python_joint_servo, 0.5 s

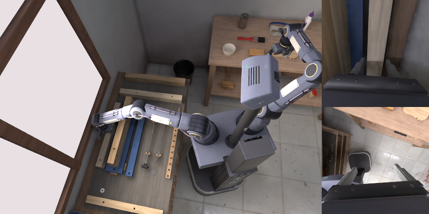R joints 9 -1 -4 98 -20 79 -10, 355 -370 400, 0 0 -100, 0 -100 0, 110. L joints 60 65 -38 34 30 67 79, 269 781 62, -1 -1 -100, 38 92 -1, 60. Torso joints 595. Base. Camera -368 391 1517, 46 -1 -89, -20 -98 -9
right.servo_j([0.160, -0.021, -0.076, 1.712, -0.347, 1.379, -0.182])
right.gripper.move(0.110)
left.servo_j([1.042, 1.138, -0.662, 0.596, 0.525, 1.177, 1.371])
left.gripper.move(0.060)
torso.move(0.595)
base.move(0.000, 0.000, 0.000)

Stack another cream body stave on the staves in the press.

left.servo_j([1.057, 1.164, -0.651, 0.576, 0.532, 1.166, 1.369])
left.gripper.move(0.020)
